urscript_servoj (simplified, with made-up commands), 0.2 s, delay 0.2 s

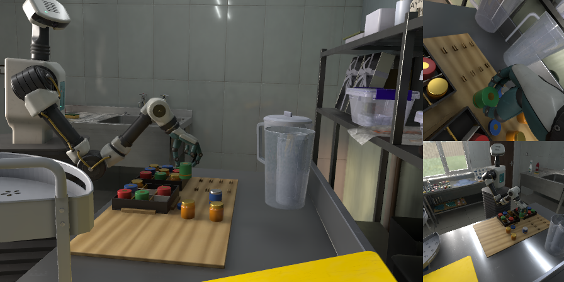R joints 32 -1 111 4 -102 -5, 538 -213 940, 1 1 -100, 99 12 1, 39, tips 14 17 124, 24 71 125, 6 71 126, -10 43 56, -22 41 51. Torso joints 317. Base. Camera 370 -1476 1253, 20 96 -18, 98 -19 3
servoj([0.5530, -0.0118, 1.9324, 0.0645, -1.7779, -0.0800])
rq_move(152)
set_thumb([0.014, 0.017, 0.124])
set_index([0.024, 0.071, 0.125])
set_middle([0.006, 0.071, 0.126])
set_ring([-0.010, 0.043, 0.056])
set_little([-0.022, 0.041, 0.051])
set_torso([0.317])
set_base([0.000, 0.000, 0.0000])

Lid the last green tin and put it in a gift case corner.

servoj([0.3825, 0.0658, 2.1477, 0.1920, -1.8349, -0.0944])
rq_move(192)
set_thumb([0.016, 0.038, 0.120])
set_index([0.023, 0.062, 0.123])
set_middle([0.006, 0.060, 0.122])
set_little([-0.022, 0.041, 0.050])
